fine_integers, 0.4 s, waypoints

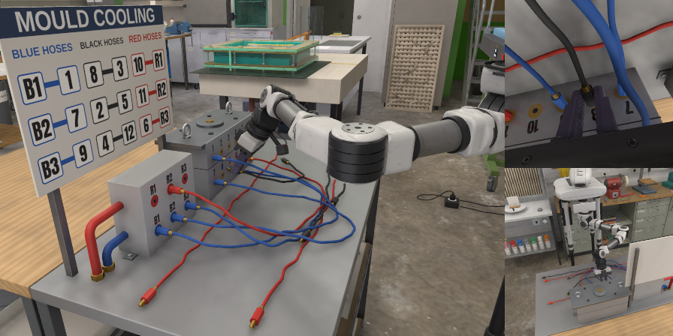R 847 -21 72, 49 2 -87, 0 100 2, 14. Base. Camera 424 891 489, 35 -85 -38, -93 -38 -2
84712,-2061,7228,26,26279,220,1450,0,0,0

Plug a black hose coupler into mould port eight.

85211,-2081,5323,22,26254,222,0,-24,32,2
